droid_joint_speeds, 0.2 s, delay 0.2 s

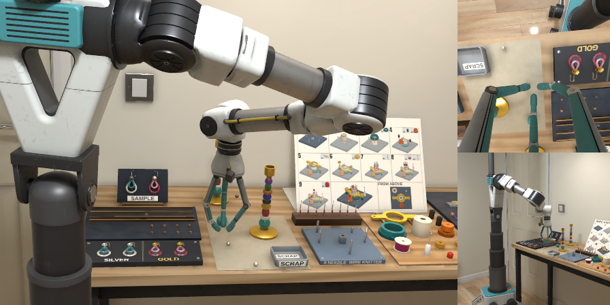R joints 47 67 -84 128 55 -74 -5, 382 -281 61, 0 0 -100, 34 94 0, 18, tips 0 -15 200, 13 8 199, -13 8 199. Torso joints 521. Base. Camera -911 -409 720, 94 9 -33, 12 -99 7

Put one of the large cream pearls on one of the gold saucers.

[0.07, 0.00, -0.09, -0.05, 0.01, 0.06, -0.02, 0.90, 0.000, 0.000, 0.000, 0.000, 0.000, 0.000, 0.000, 0.000, 0.000, 0.003, 0.000, 0.000, 0.00]
